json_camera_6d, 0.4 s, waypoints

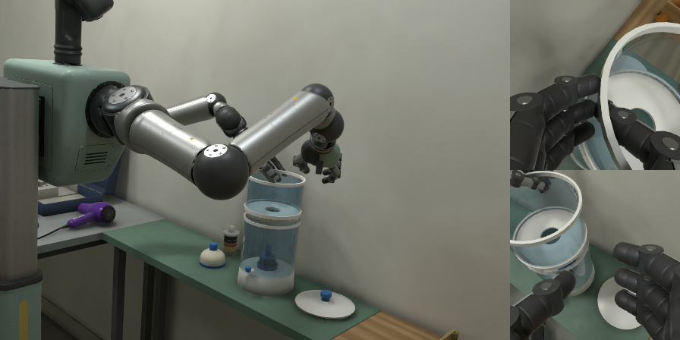R 156 0 1428, 1 42 91, 99 11 -6, 32, tips 0 -25 145, 23 24 146, 0 24 147, -23 24 146. L 66 21 1704, 63 77 -10, -20 3 -98, 0, tips 0 8 144, 23 -4 146, 0 -6 146, -23 -6 146. Camera 1506, 9 -97 -22
{"right": {"position": [0.156, 0.000, 1.428], "rotation": [0.123, -0.902, 0.414, 0.992, 0.108, -0.059], "gripper": 0.032, "thumb": [0.000, -0.025, 0.145], "index": [0.023, 0.024, 0.146], "middle": [0.000, 0.024, 0.147], "ring": [-0.023, 0.024, 0.146]}, "left": {"position": [0.066, 0.021, 1.704], "rotation": [0.748, -0.643, -0.167, -0.196, 0.028, -0.980], "gripper": 0.000, "thumb": [0.000, 0.008, 0.144], "index": [0.023, -0.004, 0.146], "middle": [0.000, -0.006, 0.146], "ring": [-0.023, -0.006, 0.146]}}

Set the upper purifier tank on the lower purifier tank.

{"right": {"position": [0.156, 0.000, 1.427], "rotation": [0.122, -0.902, 0.414, 0.992, 0.108, -0.059], "gripper": 0.031, "thumb": [0.000, -0.025, 0.145], "index": [0.023, 0.023, 0.146], "middle": [0.000, 0.024, 0.147], "ring": [-0.023, 0.023, 0.146]}, "left": {"position": [0.064, 0.023, 1.702], "rotation": [0.735, -0.649, -0.194, -0.202, 0.063, -0.977], "gripper": 0.000, "thumb": [0.000, -0.018, 0.126], "index": [0.023, 0.005, 0.141], "middle": [0.000, 0.009, 0.138], "ring": [-0.023, 0.012, 0.137]}}
